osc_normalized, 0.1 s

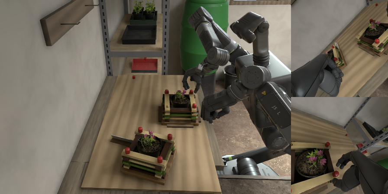R 384 -21 125, 1 -1 -100, 71 -71 2, 34, tips 14 22 124, 24 70 125, 7 71 125, -10 41 60, -22 40 54. L 360 304 183, 0 0 -100, -97 25 0, 0, tips 21 -45 80, 17 -48 125, 6 -44 74, -10 -40 66, -22 -39 60. Base. Camera 564 981 709, 4 -85 -53, -100 -3 -2

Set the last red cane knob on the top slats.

[0.076, -0.081, 0.049, 0.000, 0.000, 0.000, 0.26, 0.000, 0.000, 0.000, 0.000, 0.000, 0.000, 0.000, 0.000, 0.000, 0.000, 0.011, -0.001, 0.000, 0.000, 0.000, -0.002, 0.001, 0.000, 0.000, 0.000, 0.000, 1.00, 0.000, 0.000, 0.000, 0.000, 0.000, 0.000, 0.000, 0.000, 0.000, 0.000, 0.000, 0.000, 0.000, 0.000, 0.000, 0.000, 0.000, 0.000]
